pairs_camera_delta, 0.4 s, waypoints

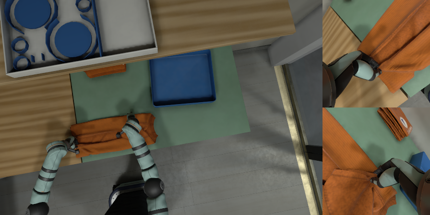R -159 82 1208, 5 39 92, -20 -90 39, 0, tips 13 36 103, 18 46 106, 4 44 105. L -470 216 1198, 9 56 82, 16 81 -57, 0, tips 14 -38 102, 18 -49 105, 5 -48 104. Base. Camera 1244, 0 -11 -99

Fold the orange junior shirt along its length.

R: position x=+0 y=-3 z=+0 rotation rx=+2.1 ry=-0.6 rz=-0.3 grip=+30 thumb thumb_x=+0 thumb_y=-18 thumb_z=+1 index index_x=+0 index_y=+15 index_z=-1 middle middle_x=+0 middle_y=+16 middle_z=+0 | L: position x=-1 y=-4 z=+0 rotation rx=+0.5 ry=-0.5 rz=+0.1 grip=+30 thumb thumb_x=-1 thumb_y=+20 thumb_z=+3 index index_x=+0 index_y=-11 index_z=+0 middle middle_x=-1 middle_y=-12 middle_z=+1 | base forward=+0 left=+0 turn_left=+0.0
